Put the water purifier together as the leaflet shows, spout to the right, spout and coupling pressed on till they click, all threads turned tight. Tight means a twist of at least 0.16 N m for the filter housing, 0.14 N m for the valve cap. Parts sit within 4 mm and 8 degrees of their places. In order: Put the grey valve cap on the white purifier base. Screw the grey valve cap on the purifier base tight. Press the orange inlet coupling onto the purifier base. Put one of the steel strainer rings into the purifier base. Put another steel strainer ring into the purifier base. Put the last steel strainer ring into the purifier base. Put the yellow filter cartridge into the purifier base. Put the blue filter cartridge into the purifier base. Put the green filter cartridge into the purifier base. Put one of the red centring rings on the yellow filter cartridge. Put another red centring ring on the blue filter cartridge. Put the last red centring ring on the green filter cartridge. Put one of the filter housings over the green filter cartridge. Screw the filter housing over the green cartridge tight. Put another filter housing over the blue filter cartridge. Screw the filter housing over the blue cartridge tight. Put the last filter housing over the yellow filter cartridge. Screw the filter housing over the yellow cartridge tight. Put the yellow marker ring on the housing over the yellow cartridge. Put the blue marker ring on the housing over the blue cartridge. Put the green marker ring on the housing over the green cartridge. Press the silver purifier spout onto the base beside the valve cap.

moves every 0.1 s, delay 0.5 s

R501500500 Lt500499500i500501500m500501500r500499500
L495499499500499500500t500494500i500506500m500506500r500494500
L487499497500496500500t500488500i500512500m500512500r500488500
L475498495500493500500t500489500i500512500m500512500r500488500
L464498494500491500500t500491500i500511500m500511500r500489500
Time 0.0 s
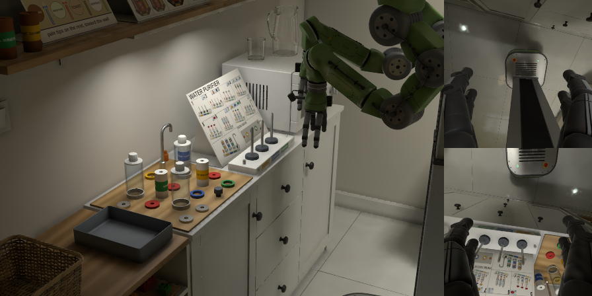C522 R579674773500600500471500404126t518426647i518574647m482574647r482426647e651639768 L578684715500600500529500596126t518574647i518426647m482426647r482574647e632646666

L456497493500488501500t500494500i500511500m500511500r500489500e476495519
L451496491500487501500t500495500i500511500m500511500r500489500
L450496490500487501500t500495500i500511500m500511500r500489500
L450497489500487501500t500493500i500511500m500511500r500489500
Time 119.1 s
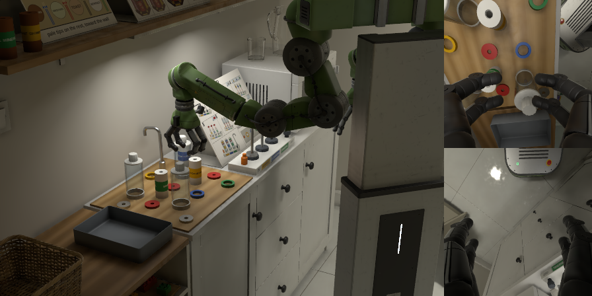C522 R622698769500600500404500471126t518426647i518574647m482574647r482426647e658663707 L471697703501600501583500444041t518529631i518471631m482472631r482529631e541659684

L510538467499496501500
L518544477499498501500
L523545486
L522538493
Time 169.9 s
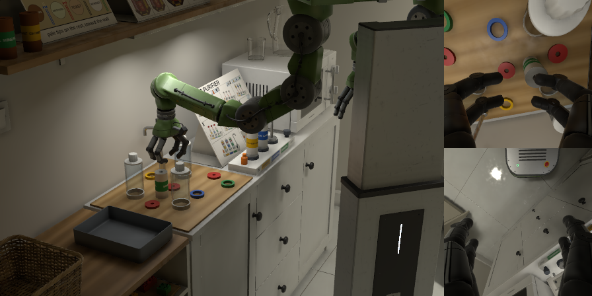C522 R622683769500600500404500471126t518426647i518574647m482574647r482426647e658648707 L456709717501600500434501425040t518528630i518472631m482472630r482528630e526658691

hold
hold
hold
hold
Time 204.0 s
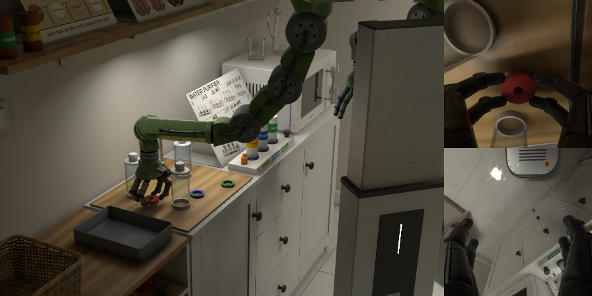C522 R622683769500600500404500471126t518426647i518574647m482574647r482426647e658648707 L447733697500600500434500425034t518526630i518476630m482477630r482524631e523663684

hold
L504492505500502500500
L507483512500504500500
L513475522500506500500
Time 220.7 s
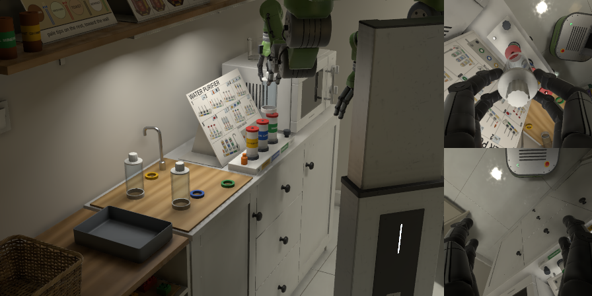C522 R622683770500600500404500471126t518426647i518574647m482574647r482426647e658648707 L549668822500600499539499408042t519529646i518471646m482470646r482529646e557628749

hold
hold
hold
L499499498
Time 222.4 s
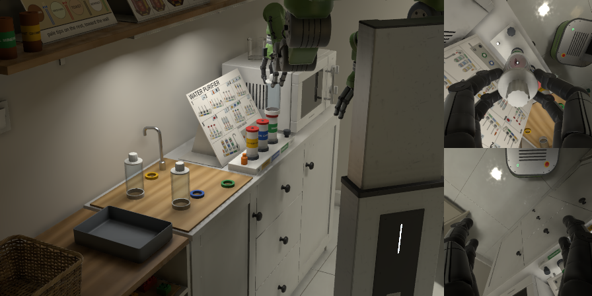C522 R622683769500600500404500471126t518426647i518574647m482574647r482426647e658648707 L551673824499600499541499409042t519529646i518471646m482470646r482529646e558630750

L500531498
L500522498
L500513498
L499508498
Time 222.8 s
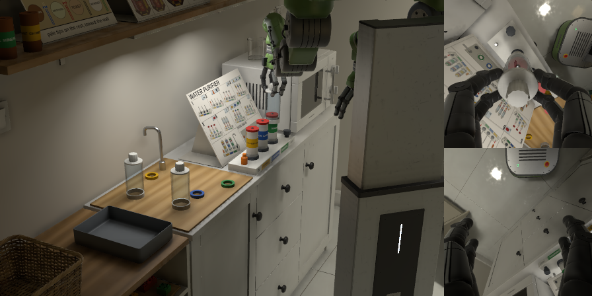C522 R622683769500600500404500471126t518426647i518574647m482574647r482426647e658648707 L551685824499600499541499409042t519529646i518471646m482470646r482529646e558635748

L499506498501502499500
L499503498501512499500
L499501498500524500500i501520494m501520495r501480494
L500500498500537500500i501520494m501520494r501480494
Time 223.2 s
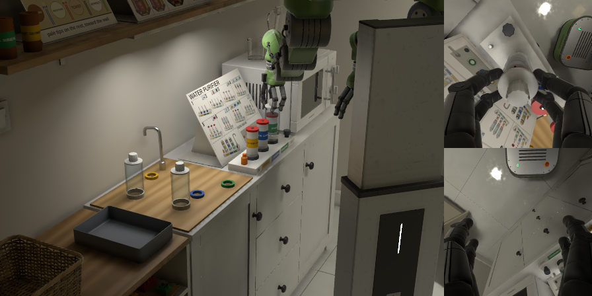C522 R622683769500600500404500471126t518426647i518574647m482574647r482426647e658648707 L551698824499600499541500409042t519529646i518471646m482470646r482529646e558637747

L500500498500547500500i501521494m501520494r501480494
L500500498500551500500t499487497i501520494m501520494r501480494
L500500498500552500500i501521494m501520494r501480494
L500500498500552500500i501521494m501520494r501480494
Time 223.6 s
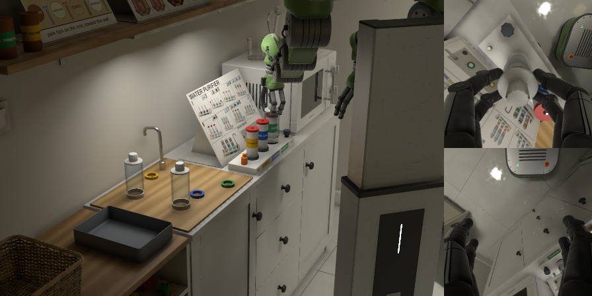C522 R622683769500600500404500471126t518426647i518574647m482574647r482426647e658648707 L550700824500600500524500403042t519529646i518470646m482470646r482529646e558637747

L500500498500552500500i501520494m501520494r501480494
L500500498500552500500i501520494m501520494r501480494
L500500498500551500500i501520494m501520494r501480494
L500500498500551500500i501520494m501520494r501480494
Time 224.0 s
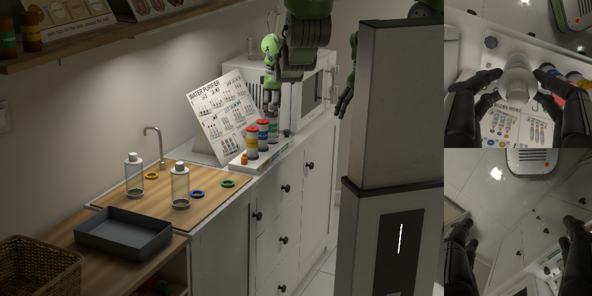C522 R622683769500600500404500471126t518426647i518574647m482574647r482426647e658648707 L550700824500600500462500407042t519529646i518470646m482470646r482529646e558637747

L500500498500552500500i501520494m501520494r501480494
L500500498500552500500i501520494m501520494r501480494
L500499498501552500500i501520494m501520494r501480494
L500500498501552500500i501520494m501520494r501480494
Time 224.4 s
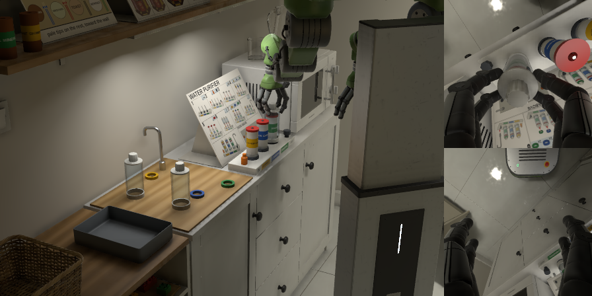C522 R622683769500600500404500471126t518426647i518574647m482574647r482426647e658648707 L550700824500600500405500469042t519529646i518471646m482470646r482529646e557636747

L500500498500552500500i501520494m501520494r501480494
L500499498500552500500i501520494m501520494r501480494
L500499498500552500500i501520494m501520494r501480494
L500500498500551500500i501520494m501520494r501480494
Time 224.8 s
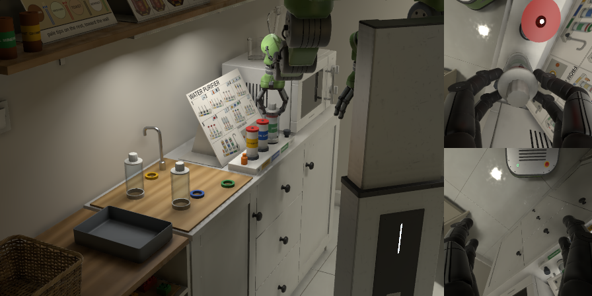C522 R622683769500600500404500471126t518426647i518574647m482574647r482426647e658648707 L550700824500600500406500535042t519529646i518471646m482470646r482529646e558636747

L500500498500551500500i501520494m501520494r501479494
L500499498500552500500i501520494m501520494r501480494
L500500498500552500500i501520494m501519495r501480494
L500500498500552500500i501520494m501519495r501479494
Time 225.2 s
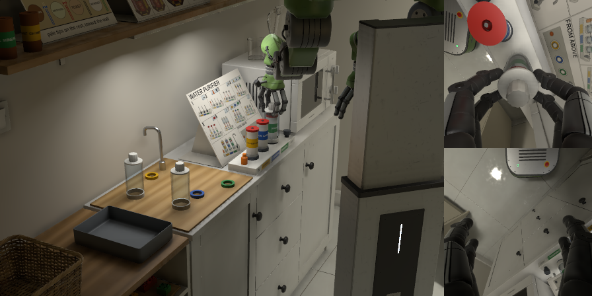C522 R622683769500600500404500471126t518426647i518574647m482574647r482426647e658648707 L550700824500600500467500594042t519529646i518471646m482471646r482530646e558635747

L500499498500551500500i501520494m501519495r501480494
L500500498500552500500i501520494m501519495r501480494
L500500498500550500500i501520494m501519495r501480494
L500499498500542500500i501520494m501520495r501480494
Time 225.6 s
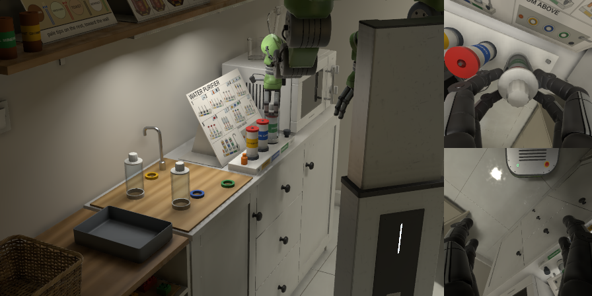C522 R622683769500600500404500471126t518426647i518574647m482574647r482426647e658648707 L550700824500600500533500594042t519529646i518471646m482471646r482530646e558633747

L500499498500531500500i501520494m501520495r501480494
L500499498500517500500i501520494m501520494r501480494
L500499498500506500500i501520494m501520494r501480494
Li501520494m501520494r501480494
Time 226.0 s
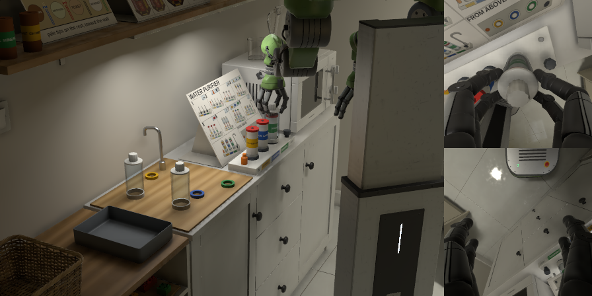C522 R622683769500600500404500471126t518426647i518574647m482574647r482426647e658648707 L550700824500600500593500537042t519529646i518471646m482471646r482529646e558632747

Li501520494m501520494r501480494
L500500498t500489497i501515496m501515496r501485496
Lt500496499i500505499m500505499r500495499
Lt500501500i500499500m500499500r500501500
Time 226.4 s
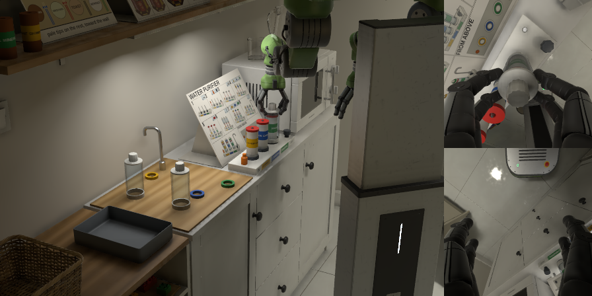C522 R622683769500600500404500471126t518426647i518574647m482574647r482426647e658648707 L550700824500600500600500508042t519529646i518471646m482471646r482529646e558631747

Lt500501500i500499500m500499500r500501500
Lt500502500i500499500m500499500r500502500
Lt500502500i500498500m500498500r500502500
Lt500506500i500495500m500495500r500505500
L500499498t499506500i500494500m500494500r500505500
Lm500496500
Lt500501500i500498500
L500498499500498500500
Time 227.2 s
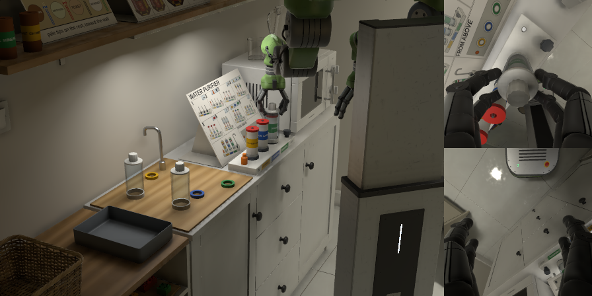C522 R622683769500600500404500471126t518426647i518574647m482574647r482426647e658648707 L550701824500600500600500508048t519532646i518468646m482468646r482532646e558631747

L500499499500488500500
L500499499500476500500
L500499499500463500500
L500499499500453500500
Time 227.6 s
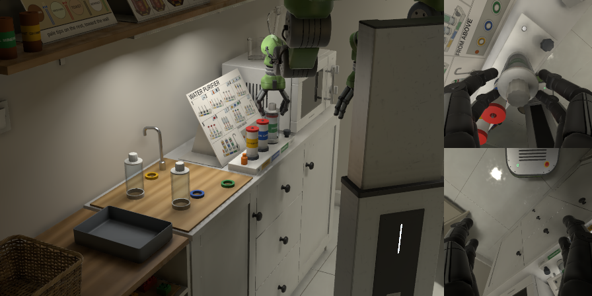C522 R622683769500600500404500471126t518426647i518574647m482574647r482426647e658648707 L550701824500600500600500508059t518537646i518463646m482463646r482537646e558631747

L500499498500448500500
L500499498500448500500
L500499498500448500500
L500499499500448500500
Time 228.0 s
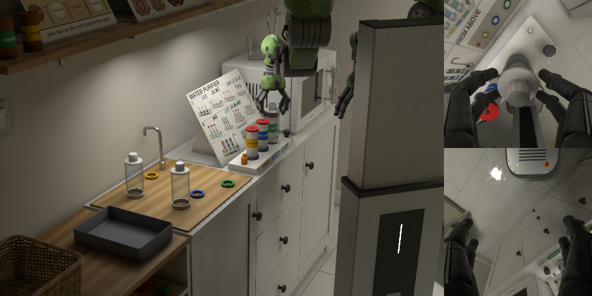C522 R622683769500600500404500471126t518426647i518574647m482574647r482426647e658648707 L550700824500600500588500548058t519537646i518463646m482463646r482537646e558632747

L500499499500448500500
L500499499500448500500
L500499498500448500500
L500499498500448500500
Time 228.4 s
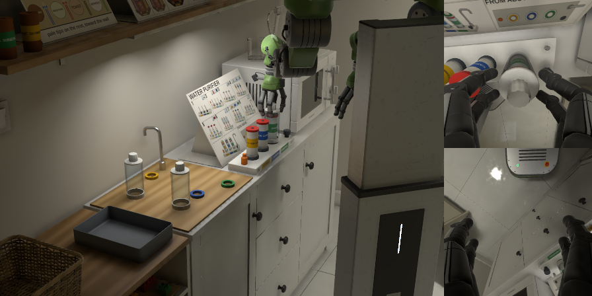C522 R622683769500600500404500471126t518426647i518574647m482574647r482426647e658648707 L550700824500600500537500593058t519537646i518463646m482463646r482537646e557634747

L500499498500447500500
L500499498500447500500
L500499499500448500500
L500499499500448500500
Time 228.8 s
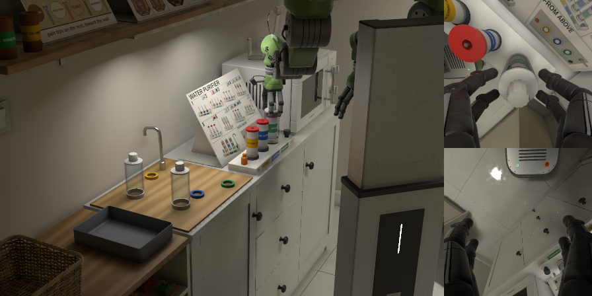C522 R622683769500600500404500471126t518426647i518574647m482574647r482426647e658648707 L550700824500600500462500592058t519537646i518463646m482463646r482537646e557635747

L500499499500448500500
L500499499500448500500
L500500498500448500500
L500499498500449500500t500497500i500503500m500502500r500497500
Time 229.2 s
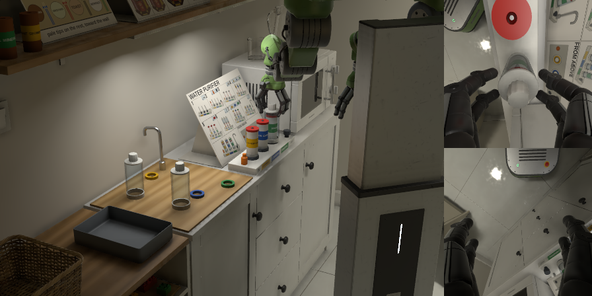C522 R622683769500600500404500471126t518426647i518574647m482574647r482426647e658648707 L550701824500600500404500529058t519537646i518463646m482463646r482537646e558636747

L500499498500457500500t500495500i500505500m500505500r500495500
L500498499500468500500
L500499499500483500500t500495500i500505500m500505500r500495500
L500500499500494500500t500495500i500505500m500505500r500495500
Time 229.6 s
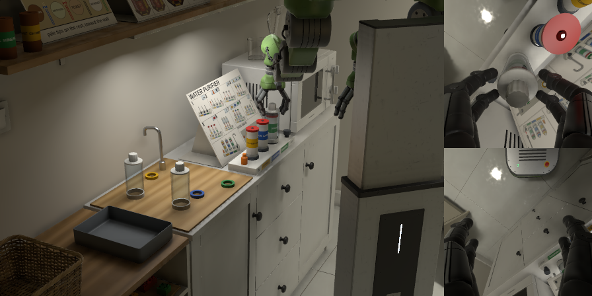C522 R622683769500600500404500471126t518426647i518574647m482574647r482426647e658648707 L550701824500600500407500462058t519537646i518463646m482463646r482537646e558637747

L500500498t500495500i500505500r500495500
L500499498500502500500t500498500i500503500r500497500
L500500498500512500500t500493498i500511498m500511498r500489498
L500500498500524500500t500488496i500519495m500519495r500482495
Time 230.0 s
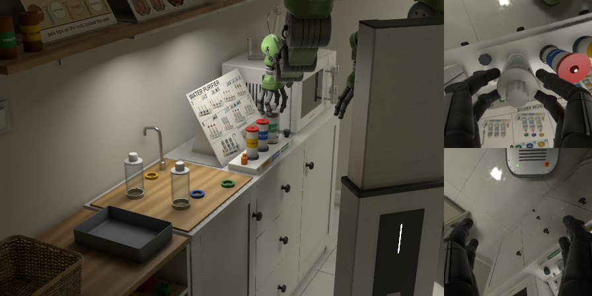C522 R622683769500600500404500471126t518426647i518574647m482574647r482426647e658648707 L550700824500600500436500423047t519531646i518468646m482468646r482532646e558637747

L500500498500537500500t500486496i500521494m500521494r500480494
L500499498500546500500
L500499498500551500500
L501499498500551500500
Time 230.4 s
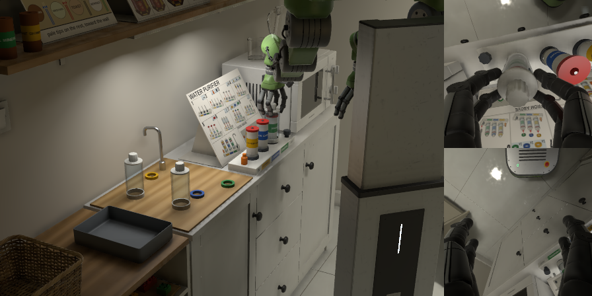C522 R622683769500600500404500471126t518426647i518574647m482574647r482426647e658648707 L550700824500600500431499427045t519530647i518469647m482469646r482530647e558637747

L501499498500551500500
L500499498500552500500
L500499498500552500500
L500499498500551500500
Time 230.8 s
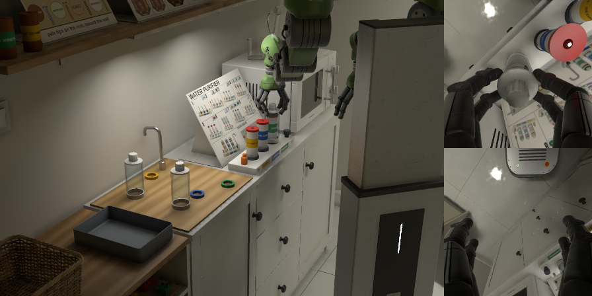C522 R622683769500600500404500471126t518426647i518574647m482574647r482426647e658648707 L550701824500600500401500483042t519528646i518470646m482470646r482529646e558636747

L500499498500551500500
L500499498500551500500
L500499497500551500500
L500499497500551500500
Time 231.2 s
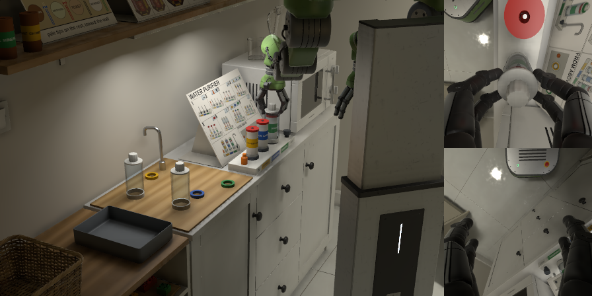C522 R622683769500600500404500471126t518426647i518574647m482574647r482426647e658648707 L550701824500600500423500564042t519528646i518470646m482470646r482529646e558635747

L500499498500552500500
L500499498500552500500
L500499498500551500500e500498500
L500499498500551500500
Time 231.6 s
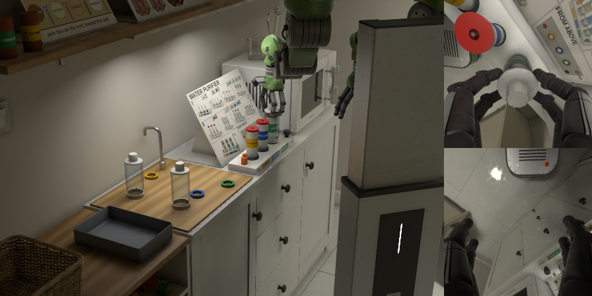C522 R622683769500600500404500471126t518426647i518574647m482574647r482426647e658648707 L550701824500600500479500598042t519529646i518470646m482470646r482529646e558634747

L500499498500551500500
L500499498500551500500
L500499498500551500500
L500499498500551500500
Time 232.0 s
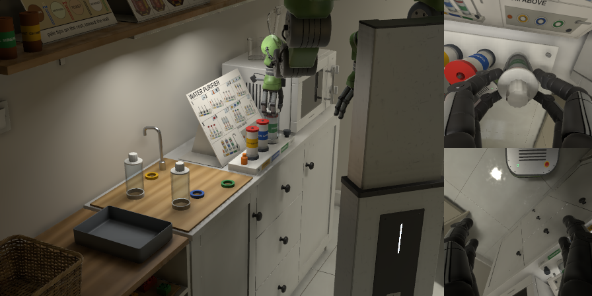C522 R622683769500600500404500471126t518426647i518574647m482574647r482426647e658648707 L550701824500600500560500580042t519529646i518470646m482471646r482529646e558633747

L500499498500551500500
L500499498500550500500
L500499498500542500500
L500499498500532500500
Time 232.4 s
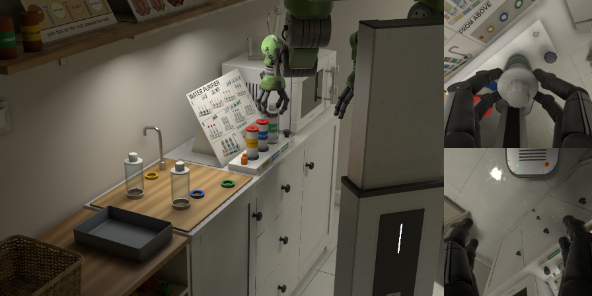C522 R622683769500600500404500471126t518426647i518574647m482574647r482426647e658648707 L550701824500600500597500525042t519529646i518470646m482470646r482529646e558632747

L500499498500517500500
hold
L500499498500501500500
hold
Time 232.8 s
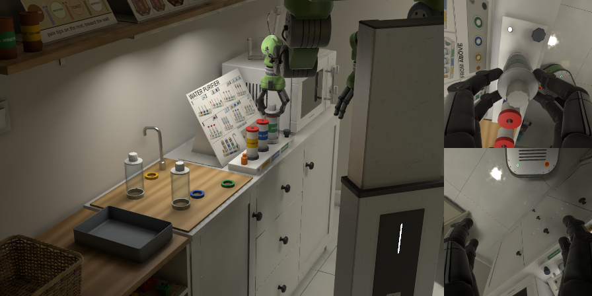C522 R622683769500600500404500471126t518426647i518574647m482574647r482426647e658648707 L550701824500600500587500451042t519529646i518470646m482470646r482529646e558630748

hold
Lt499491497i501515496m501514496r501485496
Lt500497499i500505499m500505499r500495499
Lt500501500i500499500m500499500r500501500
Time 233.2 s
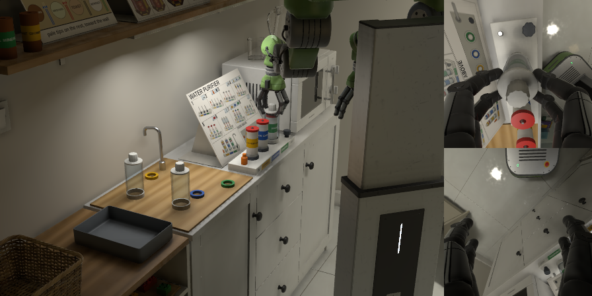C522 R622683769500600500404500471126t518426647i518574647m482574647r482426647e658648707 L550701824500600500582500443042t519529646i518470646m482470646r482529646e558629748

Lt500501500i500499500m500499500r500501500
Lt500502500i500499500m500499500r500502500
Lt500502500i500498500m500498500r500502500
Lt500506500i500495500m500495500r500506500
Li500494500m500494500r500505500
Lt499504500i500496500m500497500
Li500499500
L500499499501498500500
L500499499500488500500
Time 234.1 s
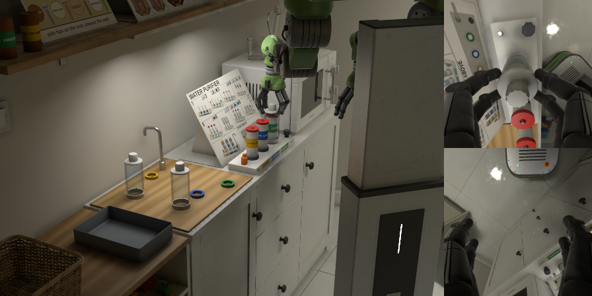C522 R622683769500600500404500471126t518426647i518574647m482574647r482426647e658648707 L550701824500600500582500443051t519533646i518466646m482466646r482533646e558629748

L500499498500476500500
L500498499500463500500
L500500498500454500500
L500499499500450500500
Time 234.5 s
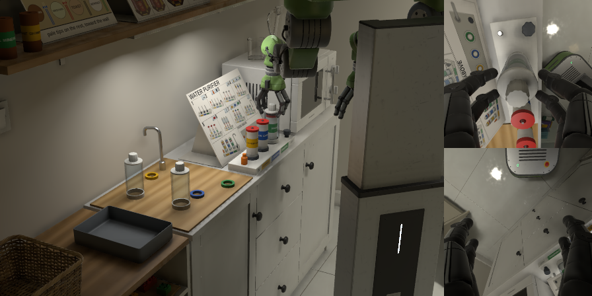C522 R622683769500600500404500471126t518426647i518574647m482574647r482426647e658648707 L550701824500600500583500444058t518537646i518463646m482463646r482536646e558630747

L500500498500449500500
L500498499500449500500
L500499498500449500500
L500499498500449501500
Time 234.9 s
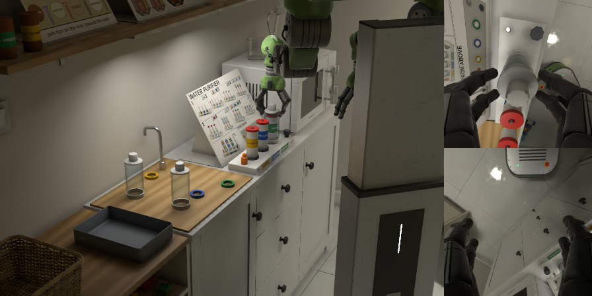C522 R622683769500600500404500471126t518426647i518574647m482574647r482426647e658648707 L550701824500600500598500482058t518537646i518463646m482463646r482536646e558631748

L500500498500449500500
L500499499501449500500
L500499499500449500500
L500499499500449500500
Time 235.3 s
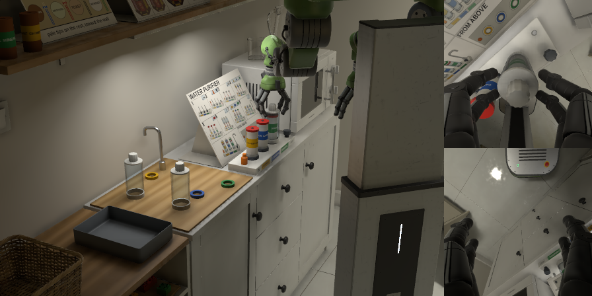C522 R622683769500600500404500471126t518426647i518574647m482574647r482426647e658648707 L550701824500600500578500562058t518537646i518463646m482463646r482536646e557633747

L500499499500449500500
L500499498500449500500
L500499498500449500500
L500499498500449500500
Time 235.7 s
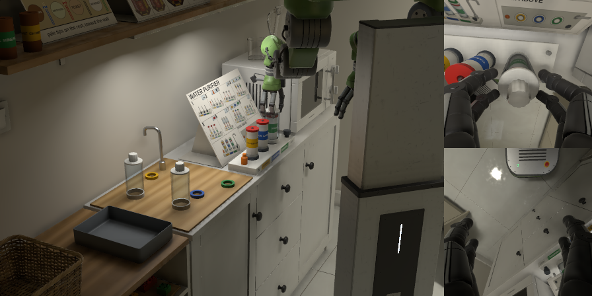C522 R622683769500600500404500471126t518426647i518574647m482574647r482426647e658648707 L550701824500600500513500599058t518537646i518463646m482463646r482536646e558635747

L500499498500448500500
L500499499500449500500
L500499499500449500500
L500498499500449500500
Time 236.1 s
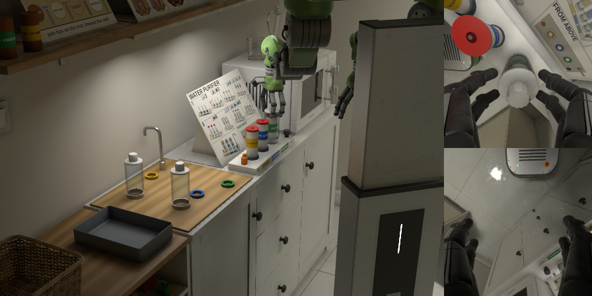C522 R622683769500600500404500471126t518426647i518574647m482574647r482426647e658648707 L550701824500600500441500581058t518537646i518463646m482463646r482536646e558636747

L500499498500449500500
L500499498500448500500
L500500498500450500500t500498500i500503500m500502500r500497500
L500499499500458500500t500495500i500505500m500505500r500495500
